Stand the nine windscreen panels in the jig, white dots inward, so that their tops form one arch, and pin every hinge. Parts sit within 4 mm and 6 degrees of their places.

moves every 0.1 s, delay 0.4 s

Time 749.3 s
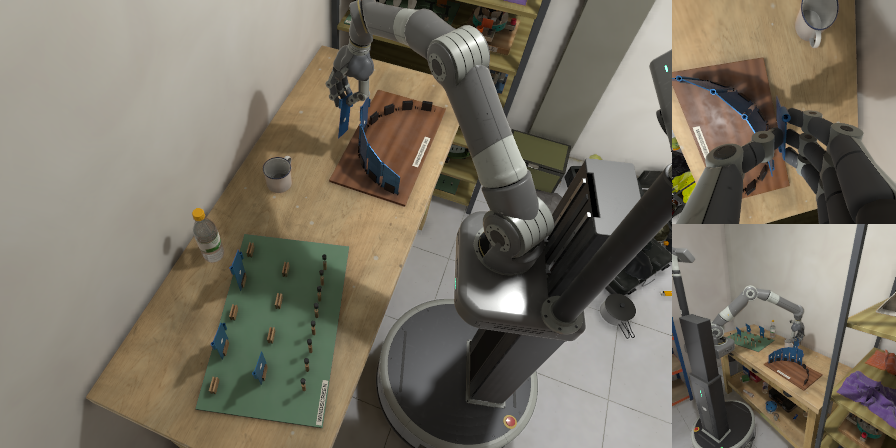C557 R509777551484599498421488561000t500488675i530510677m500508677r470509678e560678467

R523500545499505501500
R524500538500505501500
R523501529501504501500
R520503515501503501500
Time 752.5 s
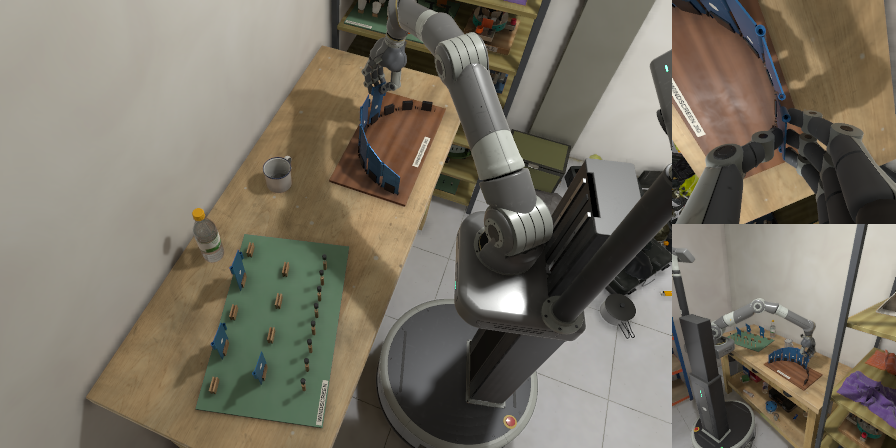C557 R534796576486599504430487571000t500488675i530509677m500508677r470509678e567693483

hold
R500501499t500511495i500494498m500495498r500493497
R500500500t500504498i500498499m500498499r500498499
R500499500t500499500i500501500m500501500r500501500
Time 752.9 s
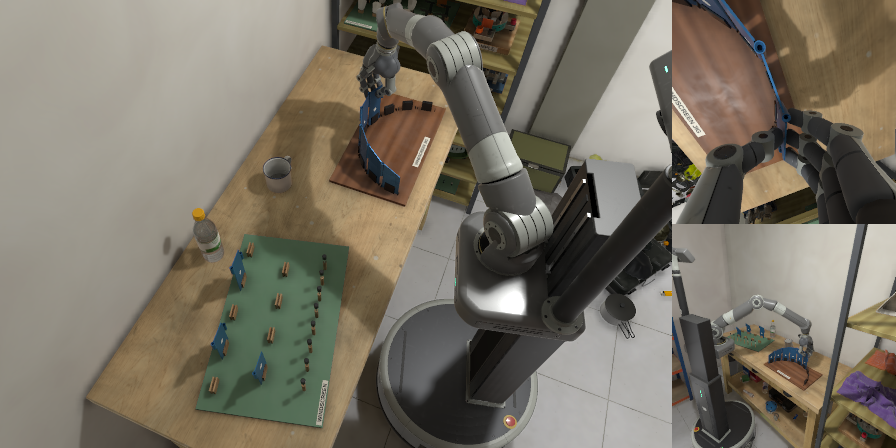C557 R532796574491599509430487570000t500488675i530510677m500508678r470509678e563690479

R500497500t500498500i500502500m500502500r500502500
R500492500t500497500i500503500m500503500r500503500
R500484500t500496500i500504500m500504500r500504500
R500469499t500490500i500509500m500511500r500510500
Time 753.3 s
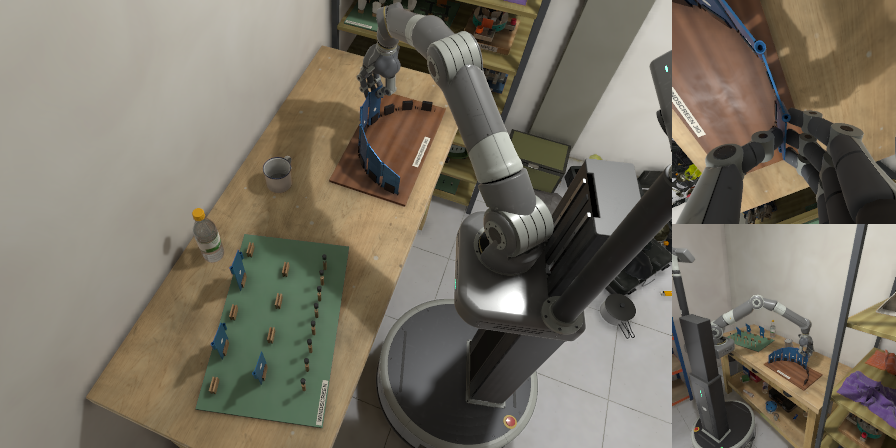C557 R532796574491599509430487570000t500487675i530510677m500509678r470510678e563690479

R498456497
R495450492500499500500
R491451485500498500500
R485458476499497500500i500502500
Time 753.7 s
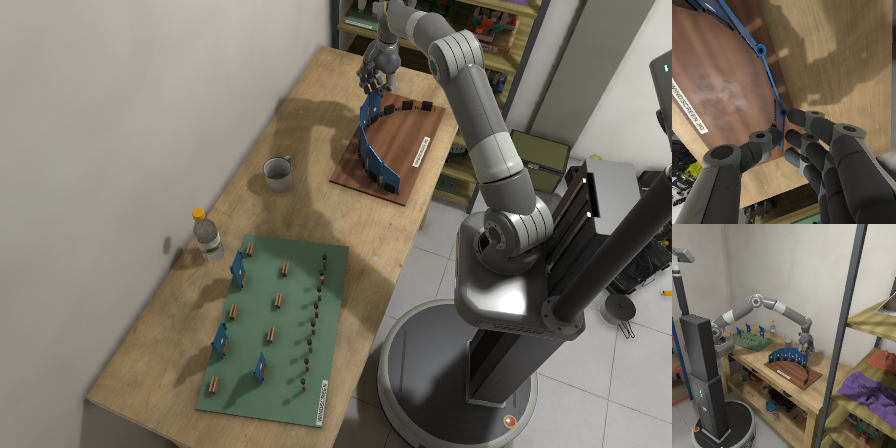C557 R532789574491599509430487570007t500483675i530515677m500514678r470514678e564687478

R480466468499496499500t500500501
R475478462499495499500
R472489458499495500500
R472498456500495500500
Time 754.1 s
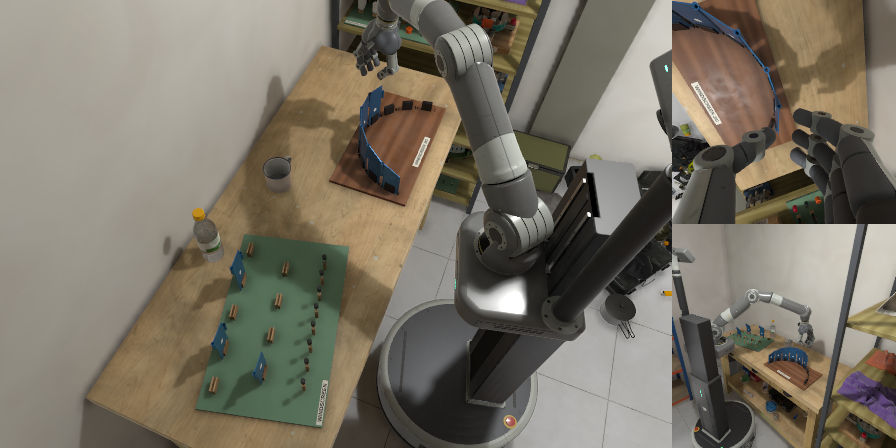C557 R527768567490599509428486568022t500476675i530521678m500521678r470521678e565678469

R472503455500495500500
R471506455499495500500
R471507456499495500500
R472508456499494500500
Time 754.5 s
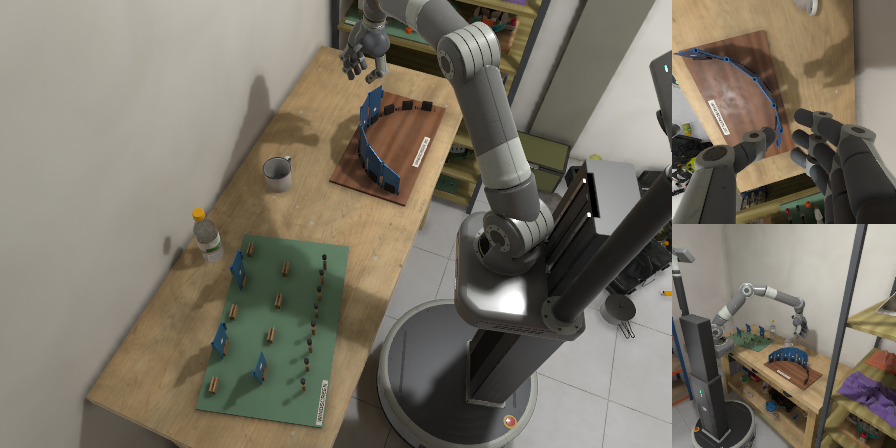C557 R516762549490599509423487562022t500476676i530522678m500521678r470521678e564668456

R472508456500494500500
R472507456500495500500
R472507456499495500500
R472508456499495500500
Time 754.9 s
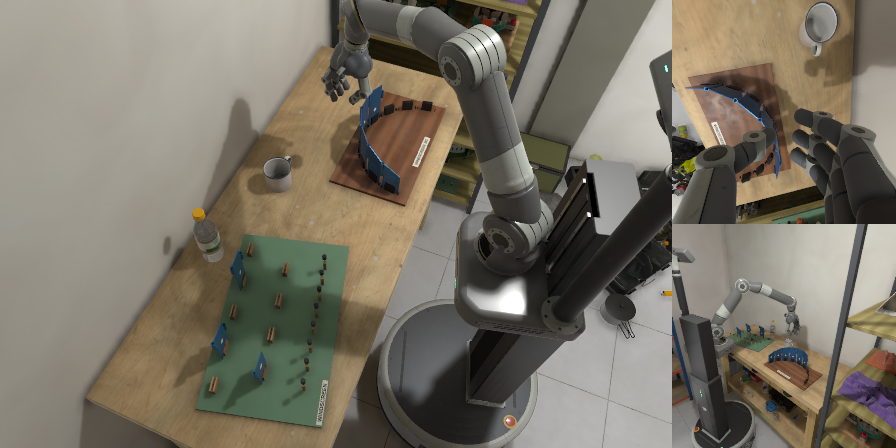C557 R503765529489599507418487556022t500477676i530522678m500521678r470521678e562663446

R471508456500495500500
R471507456500495500500
R472507455500495500500
R472508456500494500500
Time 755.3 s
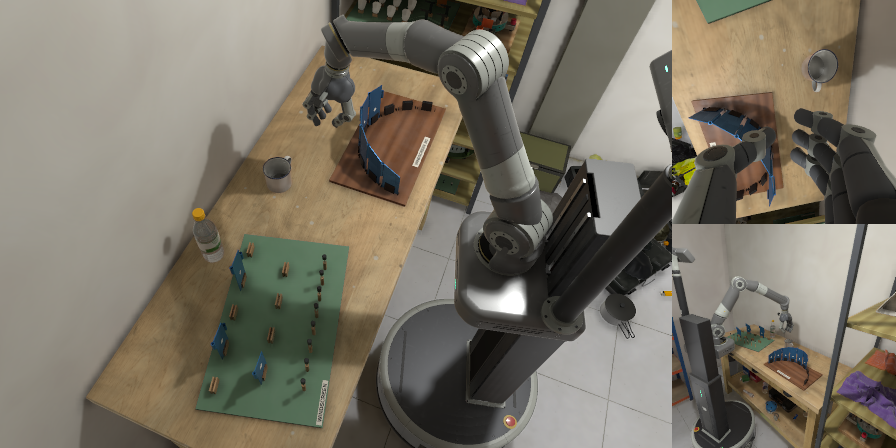C557 R490768509489599506414487549022t500477676i530522678m500521678r470521678e560661439

R472508456499494500500
R472508456499495500500
R472507456500495500500
R472507456500495500500
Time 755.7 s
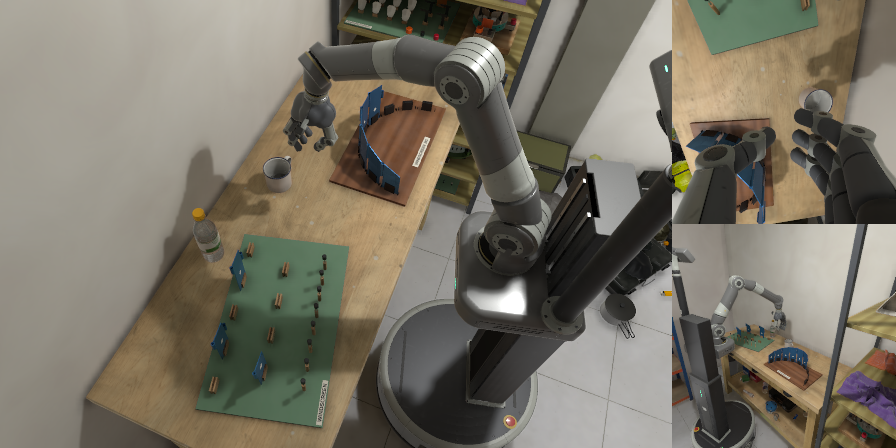C557 R477771489488599506410487541022t500477676i530522678m500521678r470521678e557660432

R472507456500495500500
R471508456500494500500
R471508456500494500500
R472507456500495501500
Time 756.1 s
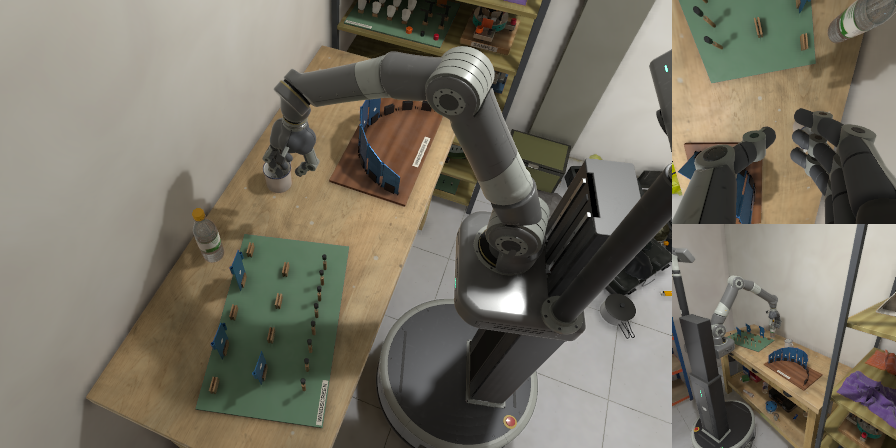C557 R465775470488599504407488534022t500477676i530522678m500521678r470521678e552662427

R472507456500495501500
R472508456499495500500
R472510456499495500500
R473511458500495501500
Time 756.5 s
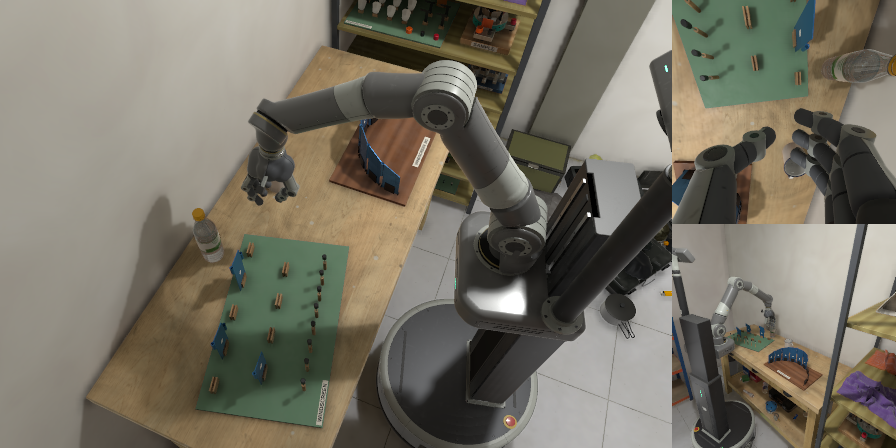C557 R452778450488599504404488526022t500477676i530522678m500521678r470521678e545665421

R475511459500495501500
R479512466500496501500
R484514475500497500500
R490513486
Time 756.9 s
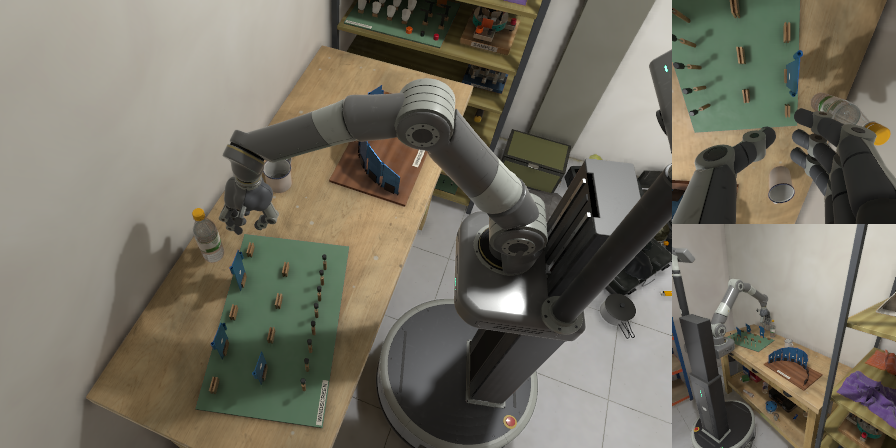C557 R439783430488599502403488519022t500477676i530522678m500521678r470521678e536671416

R496510494
R499505499
hold
hold
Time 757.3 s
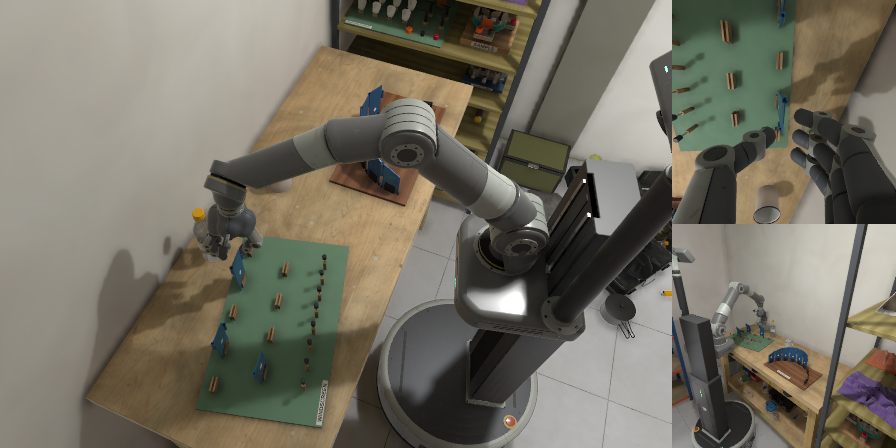C557 R432788418489599502402488514022t500477676i530522678m500521678r470521678e529677411

hold
R500511501500499501500t500506500i500496501m500495500r500496500
R500522501
R500523501i500496500m500495500r500496500
R500518500t500506500i500494500m500495500r500495500
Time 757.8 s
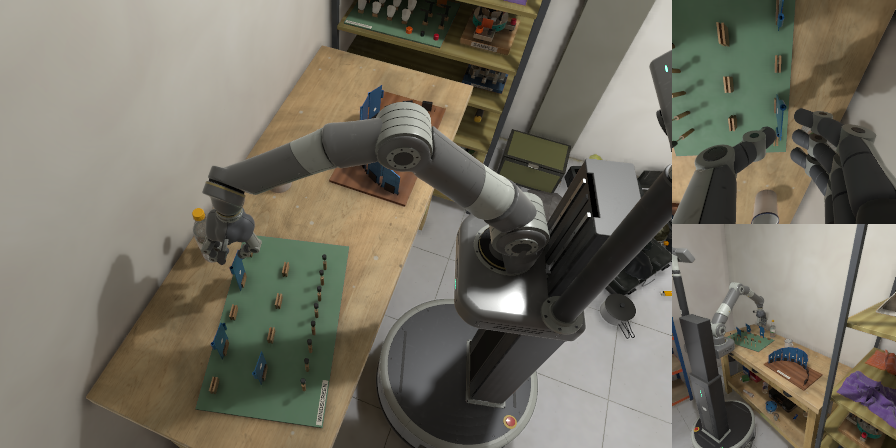C557 R432790418488599502402488514022t500477676i530522678m500521678r470521678e529678411

R501511500t500506500i500494500m500495500
R500505500m500495500r500496500
R500502500t500506500i500494500m500495500r500495500
Rt500505500i500494500m500495500
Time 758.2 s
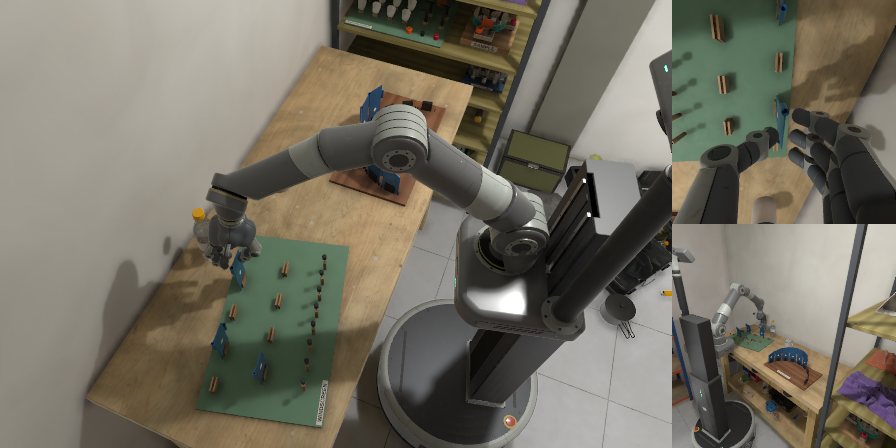C557 R431798418487599502402487514012t500482676i530518678m500517678r470517678e526681412

Ri500494500m500495500r500495500
Rt500500499i500499499m500499499r500495500
Rt500506497i500496498m500498498r500499499
Rt500512494i500494497m500495497r500497498
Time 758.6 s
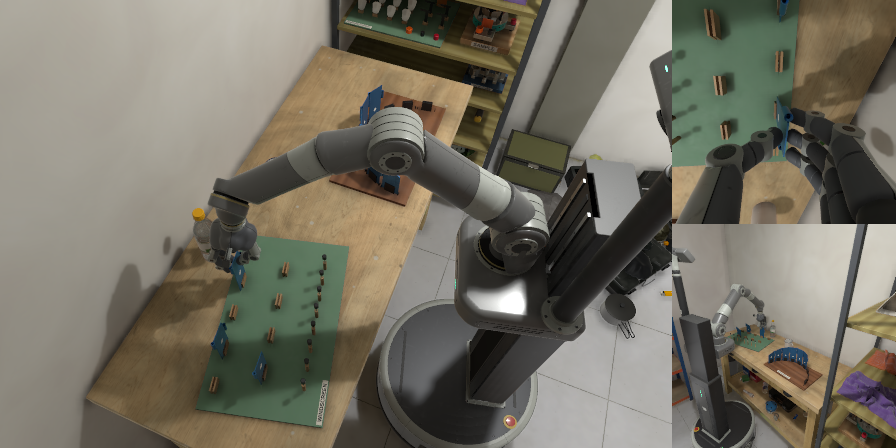C557 R432800418487599502402487514000t500488676i530512679m500511678r470512678e525681412

R500499500t500519491i500491496m500492497r500494497
R500496500i500490496m500491497r500493497
R500490500
R500485500r500493497
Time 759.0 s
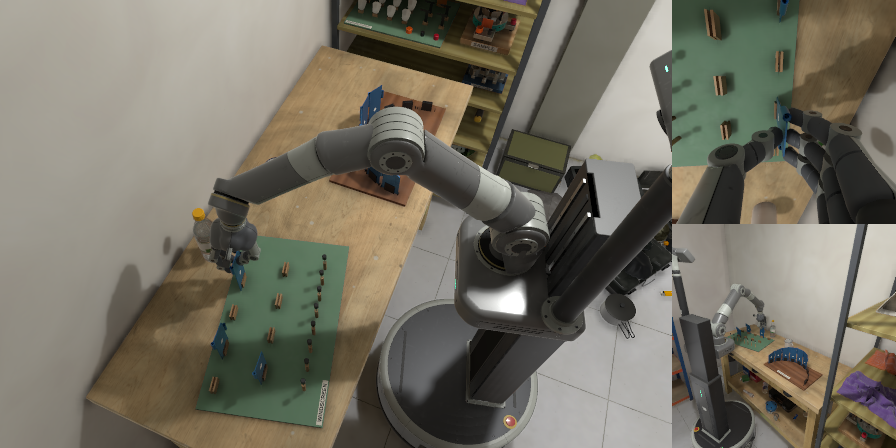C557 R432800418487599502402487514000t500488676i530511679m500510678r470510678e525681412

R500479500m500490496
R500476500
R500483500
hold
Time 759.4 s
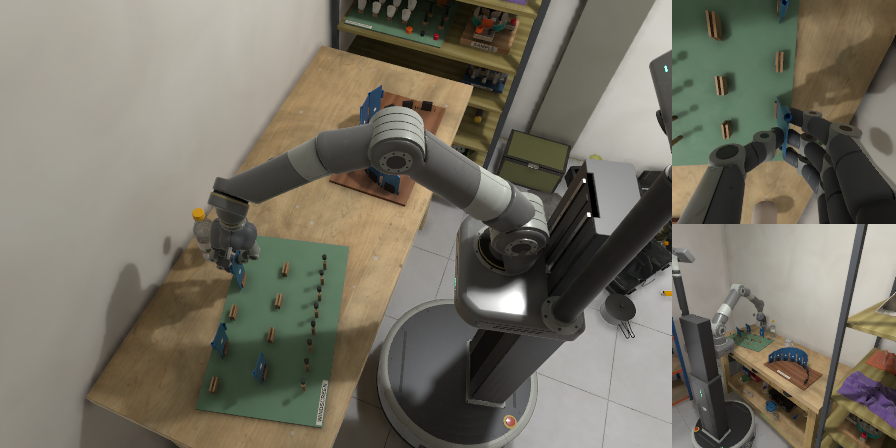C557 R432798418487599502402487514000t500490675i530510678m500510678r470509677e527680412

hold
hold
R502492502
R504481505
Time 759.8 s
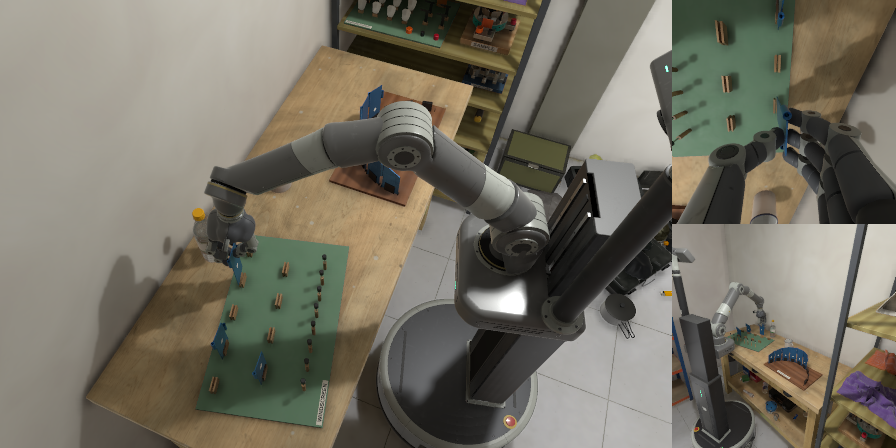C557 R432790418487599502402487514000t500490675i530509678m500510678r470510678e529677412

R506466509
R508454512
R509448513
R510448514
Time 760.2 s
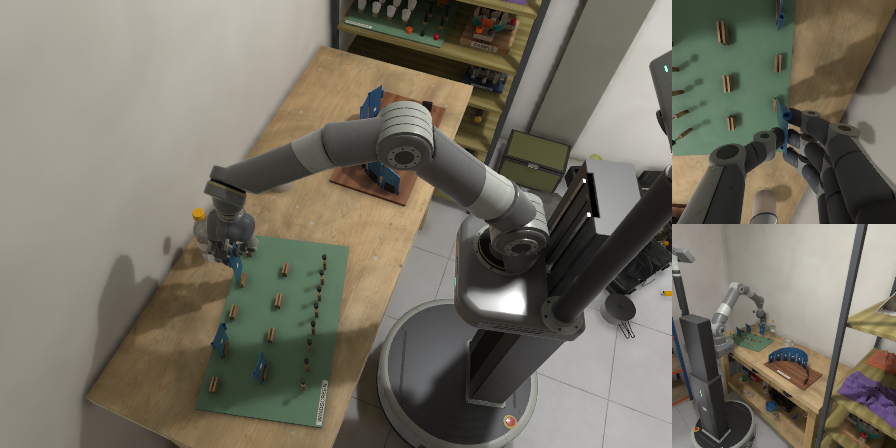C557 R432788419487599502402487514000t500490675i530508678m500510678r470510678e531676412

R512449517500501499500
R516451520
R522457525499503500500
R526464530499504500500
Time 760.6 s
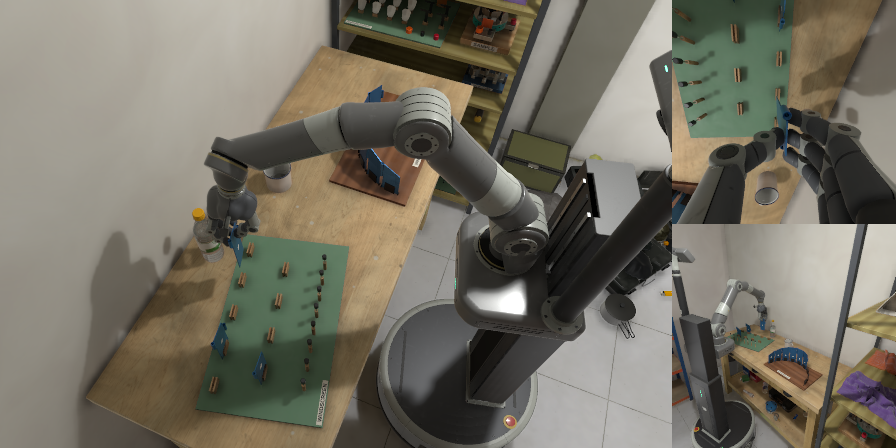C557 R436767424487599502402487514000t500490675i530508678m500510678r470510678e540668413

R531473535499505499500
R534482538499507499500
R536493539499508500500
R537500540499508500500
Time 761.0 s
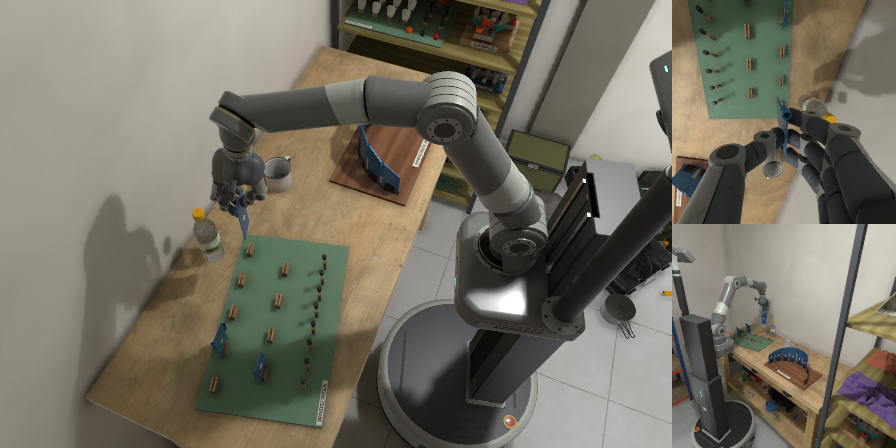C557 R444747434486599502402486517000t500490675i530508678m500510678r470510678e551661416

R537506540499508499500i500493497m500489495r500492496
R537509540499508499500
R537510539499508500500
R538509539499508500500
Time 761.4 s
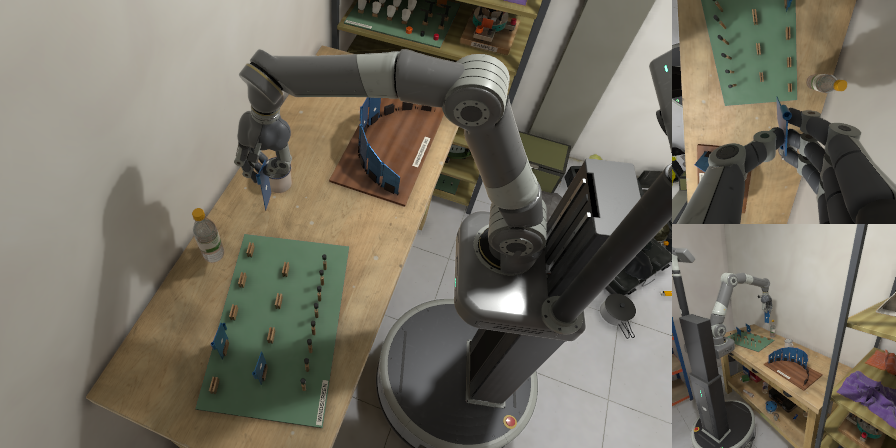C557 R459741451486599501405486527000t500490675i530508678m500510678r470510678e562655419

R538509539499508500500
R537510540499508500500
R537510540499508500500
R538510539499509501500
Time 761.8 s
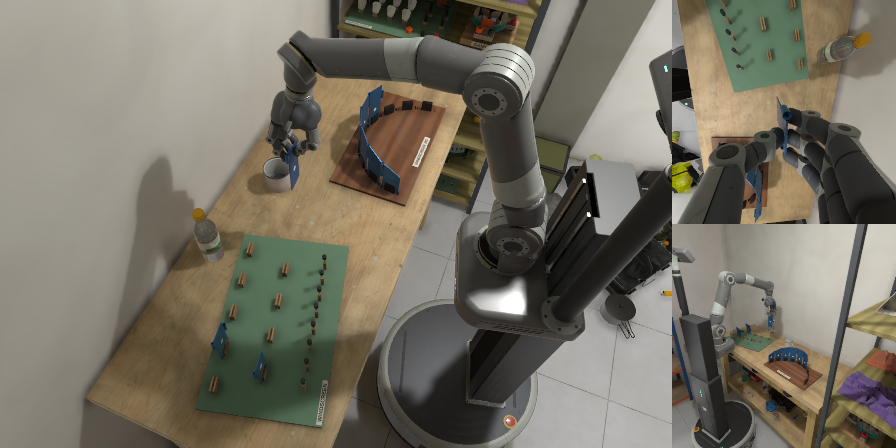C557 R476745468486599501409487539000t500490675i530508678m500510678r470510677e570653421

R538509539499509501500
R538509539499508500500
R537510540499508500500
R537510540499508500500
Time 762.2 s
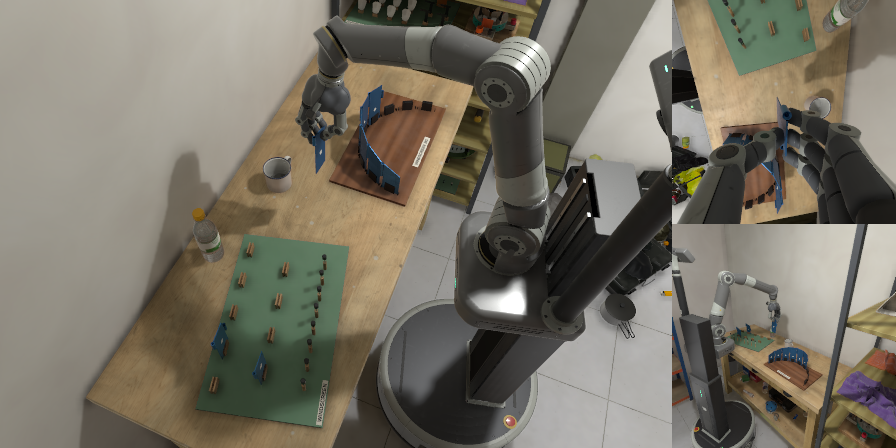C557 R493749486486599501415487551000t500490675i530508678m500510678r470510677e575652424

R537510539500508500500
R537510539500508501500
R537509539499508501500
R538510539499509501500
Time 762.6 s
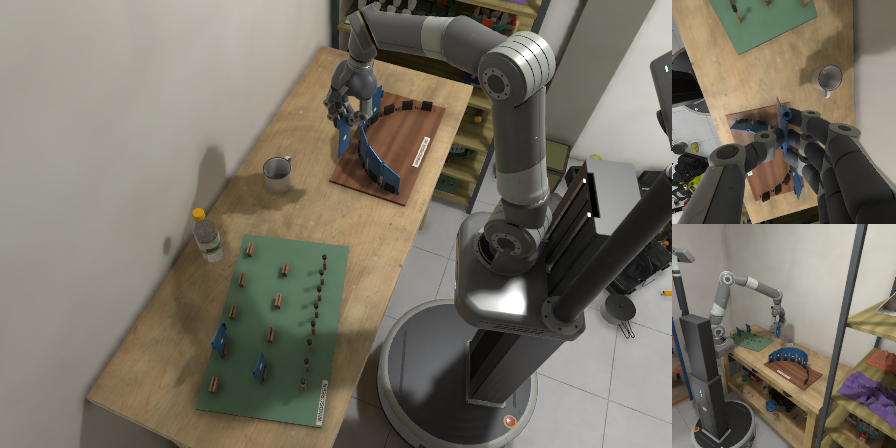C557 R510754504485599501422487562000t500490675i530508678m500510678r470510677e576653429

R538510539500509501500
R537509539500508501500
R537510539500508500500
R537510540500508500500
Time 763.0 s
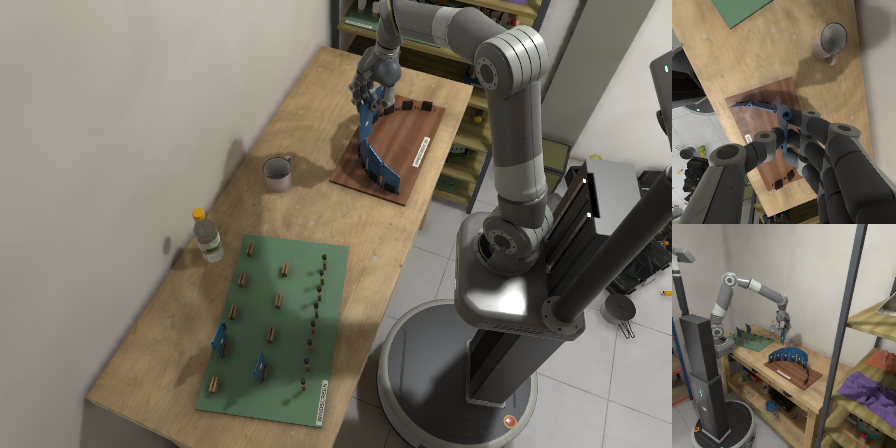C557 R526758522484599501431488571000t500490675i530508678m500510678r470510677e575655437

R537510539500508501500
R538510539500508502500
R537510540500508501500
R535511541500509501500
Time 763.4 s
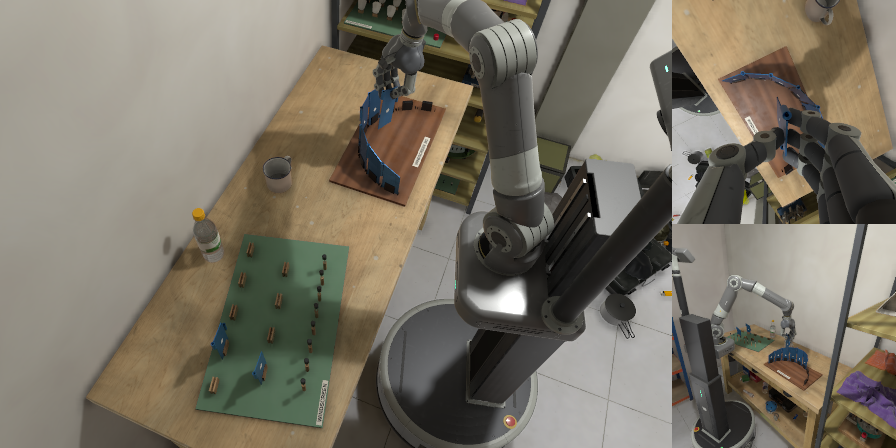C557 R543763539483598502441488579000t500490675i530508678m500510678r470510677e574660449

R530513542500509501500
R525515543500508501500
R512516539500506501500
R497517534501504501500
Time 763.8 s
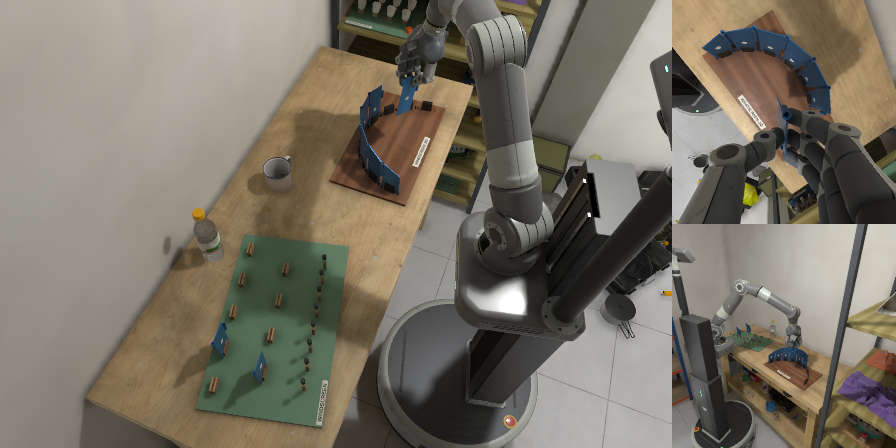C557 R560767557481598503451488586000t500490675i530508678m500510678r470510677e576668463

R479518527501503500500
R467519521
R465519517
R471518514
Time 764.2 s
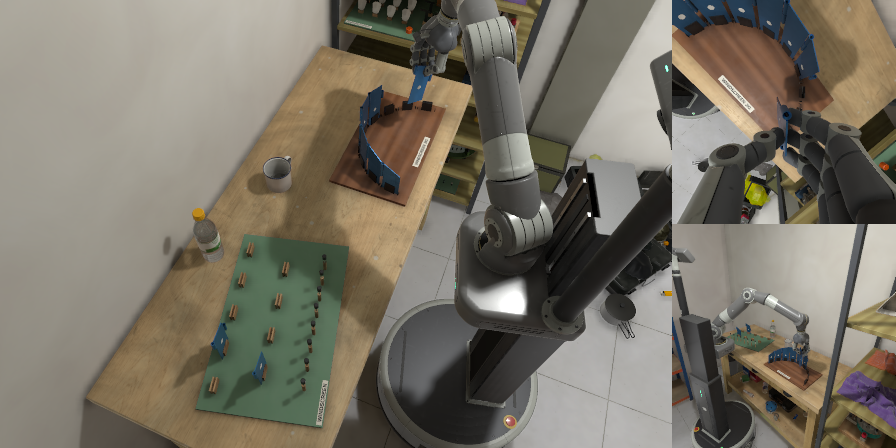C557 R568774575480598504461488591000t500490675i530508678m500510678r470510677e578682478

R481514508
R490510504
R496506501
R499504500
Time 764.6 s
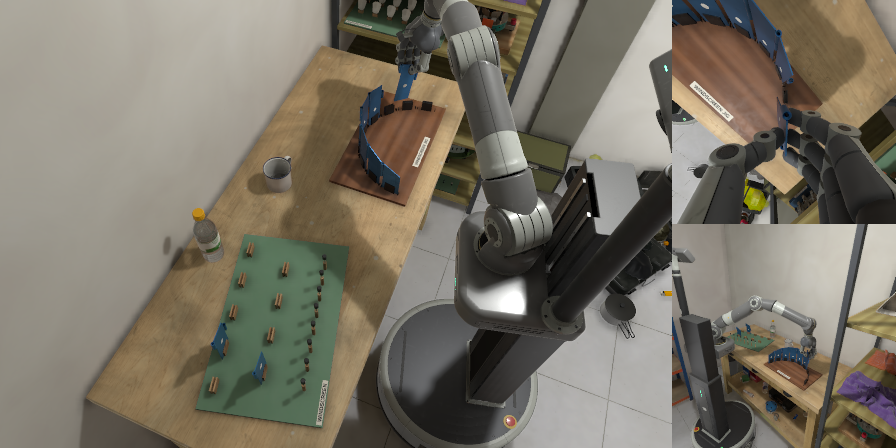C557 R556783585481598504463489592000t500490675i530508678m500510678r470510677e572694486

R500503500501500501500
R500502500
R500501500
hold
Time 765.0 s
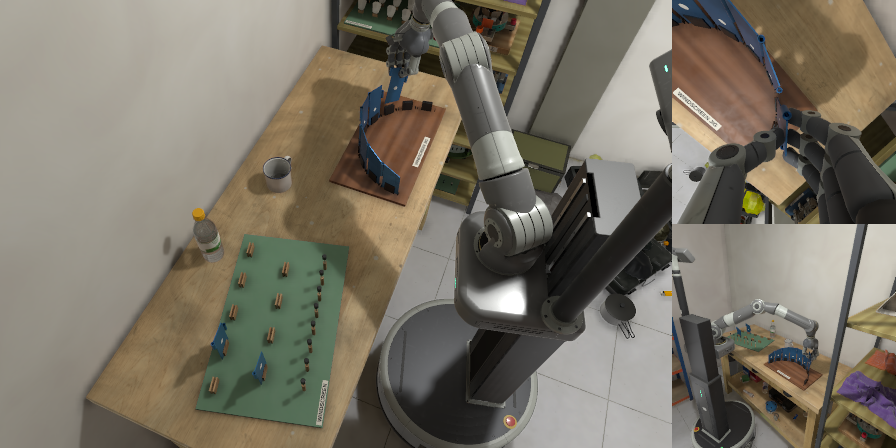C557 R552787587481598505463488592000t500490675i530508678m500510678r470510677e571696487

hold
hold
R500503499t500515493m500488495
R499506498499500500500
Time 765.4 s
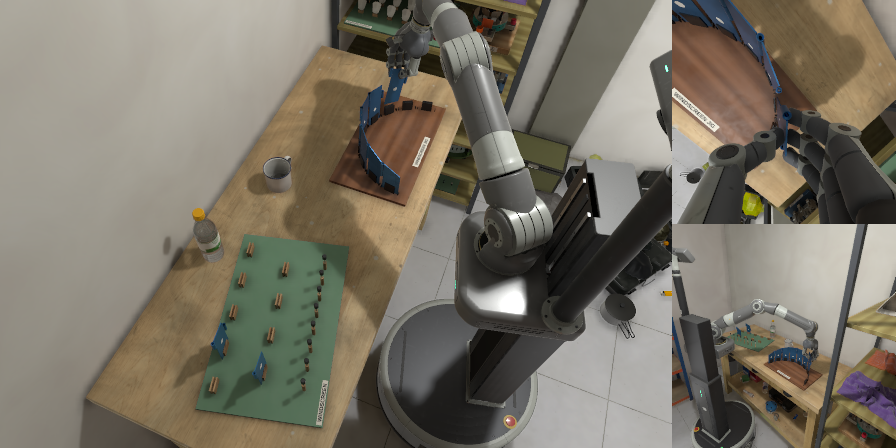C557 R552788587480598506463487592000t500490675i530508678m500510678r470510677e571696487

R498509498
R498511499
R497513499
R497513499
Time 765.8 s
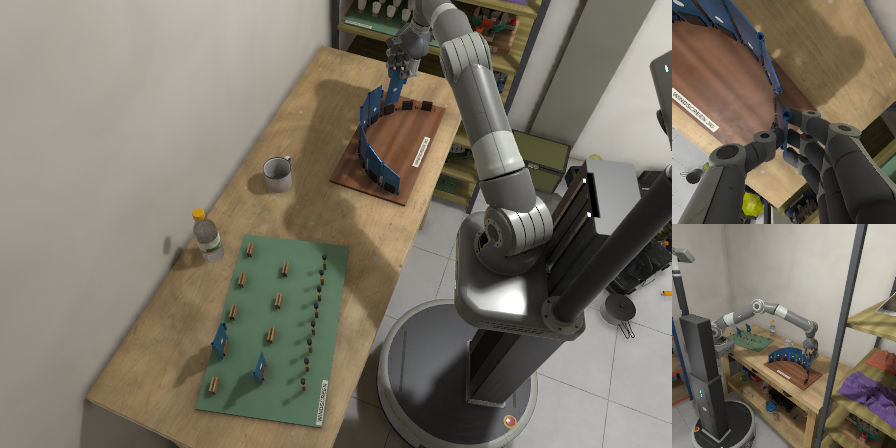C557 R552789586480598505463488592000t500490675i530508678m500510678r470510677e571697487

R498511499
R500508499
R500505500501500498500
R498502499502500496500
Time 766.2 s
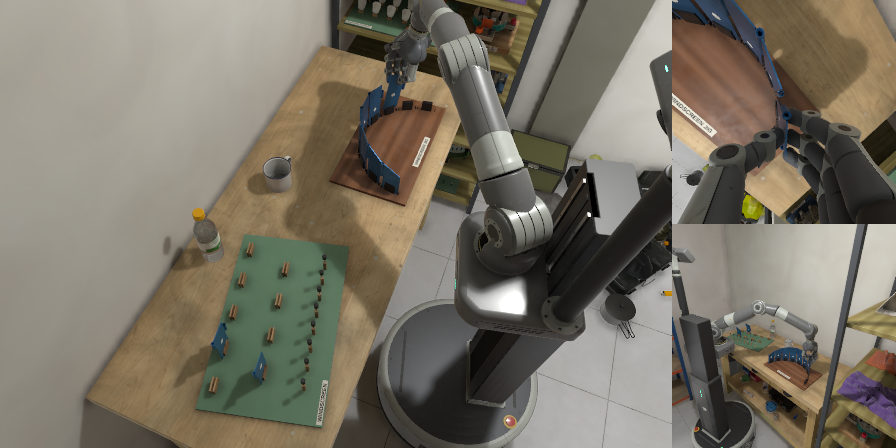C557 R550795586480598505463488592000t500490675i530508678m500510678r470510677e570699488

R491504495504500492500
R486507492506499489500
R489505494504499492500
hold
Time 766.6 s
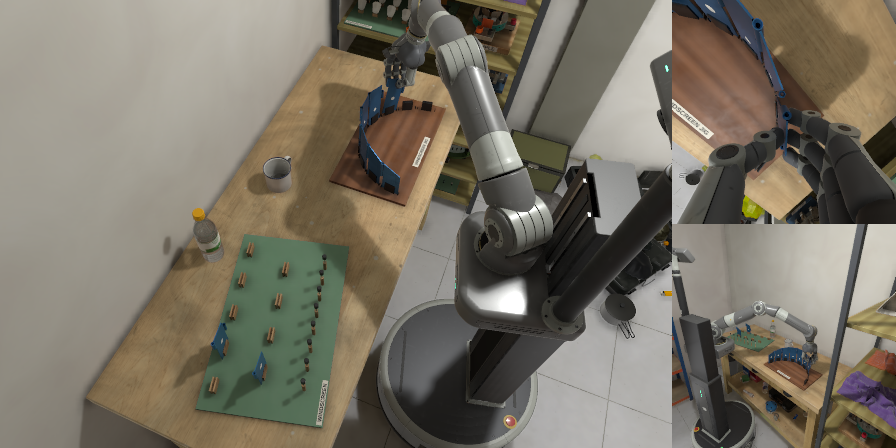C557 R550798586483598506463488592000t500490675i530508678m500510678r470510677e569699488

hold
hold
R500500500t500511495i500496498m500491496r500494498
R500499500t500504499i500498500m500497499r500498500
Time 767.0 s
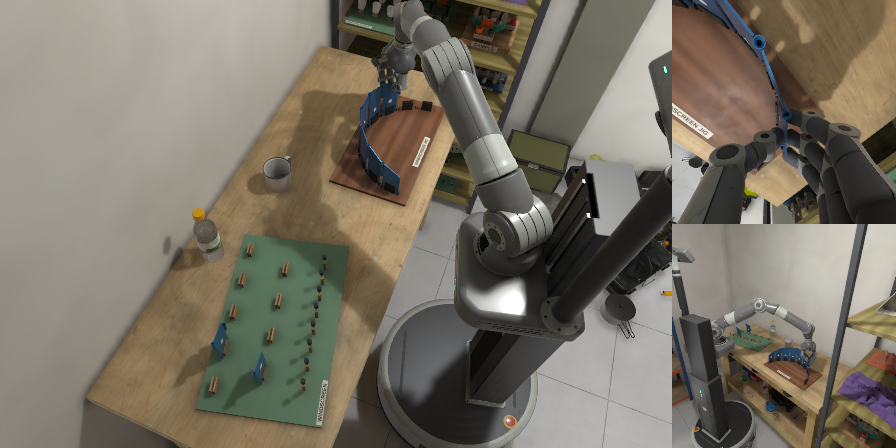C557 R546799584493599512461487591000t500490675i530508678m500510678r470510677e561697483

R501498500t500499500i500501500m500501500r500501500
R500496500t500498500i500502500m500502500r500502500
R500491500t500497499i500503499m500503499r500503499
R500483500t500496500i500504500m500504500r500504500
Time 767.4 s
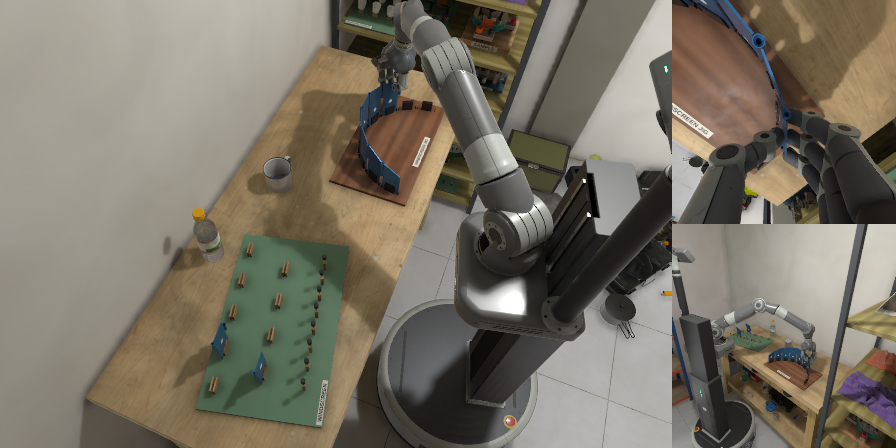C557 R546799584493599511461487591000t500490676i530509678m500510678r470510677e561697483

R500468500t500487500i500511500m500510500r500511500
R499454499t500489500r500508500
R497447495m500506500r500506501
R495447491500499500500e500481485
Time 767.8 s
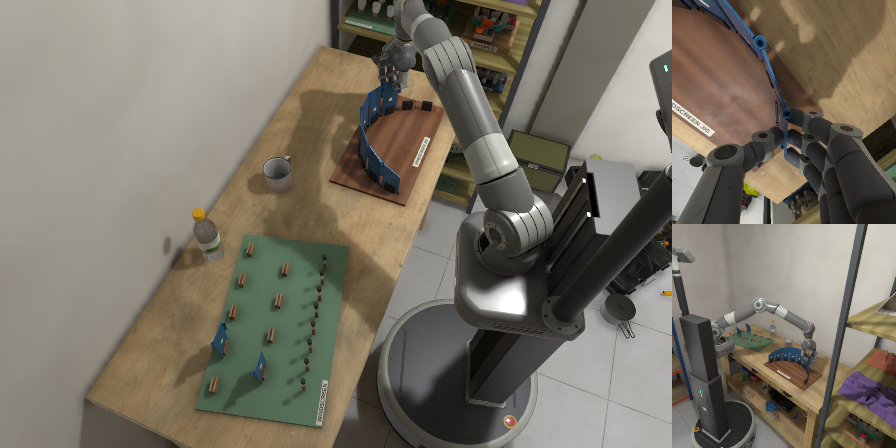C557 R546795584493599511461487591003t500487675i530512678m500513678r470513677e562695483

R491451483500498500500t500499500e497478480
R485457474499496500500
R480468464499495499500
R476479458499495499500
